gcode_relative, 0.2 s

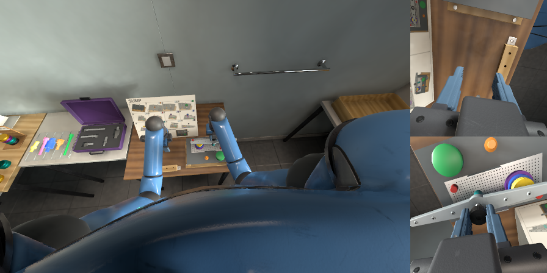R 451 -150 167, 0 0 -100, 24 97 1, 26. L 460 125 171, 0 0 -100, -99 15 0, 49. Base. Camera 93 -15 905, 45 -10 -89, -22 -98 0

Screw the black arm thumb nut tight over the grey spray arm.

T1 G91 G1 X0.0 Y0.0 Z-1.9 A-0.2 B0.1 C0.0 S1.1
